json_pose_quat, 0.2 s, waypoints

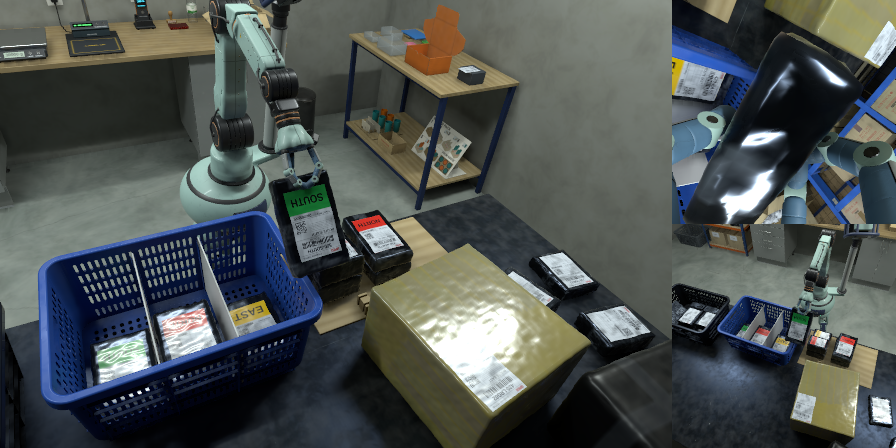R 482 -130 459, 60 -18 -78, 75 -23 63, 36, tips 0 -47 145, 6 14 139, -5 14 138. Base. Camera 1164 -757 1104, -52 58 -63, 70 71 8
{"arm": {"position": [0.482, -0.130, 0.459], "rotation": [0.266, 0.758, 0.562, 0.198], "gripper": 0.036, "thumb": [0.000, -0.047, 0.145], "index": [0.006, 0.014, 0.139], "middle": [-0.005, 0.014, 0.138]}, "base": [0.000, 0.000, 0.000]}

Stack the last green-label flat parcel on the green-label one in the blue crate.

{"arm": {"position": [0.463, -0.180, 0.457], "rotation": [0.272, 0.758, 0.560, 0.193], "gripper": 0.021, "thumb": [0.000, -0.014, 0.136], "index": [-0.006, -0.003, 0.126], "middle": [0.007, -0.004, 0.126]}}
